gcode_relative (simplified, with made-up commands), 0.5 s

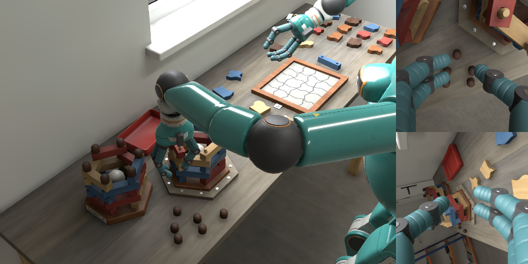R 489 -166 198, 56 66 -51, -33 -39 -86, 28, tips 0 -23 146, 12 22 147, -12 22 147. L 515 362 139, 1 1 -100, -64 -77 -1, 27, tips 0 23 146, 12 -21 147, -12 -22 147. Base. Camera 81 1032 924, 37 -67 -65, -88 -48 0

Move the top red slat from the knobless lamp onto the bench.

T2 G91 G1 X46.4 Y-72.6 Z28.6 A-0.1 B0.0 C-0.5 S29.1
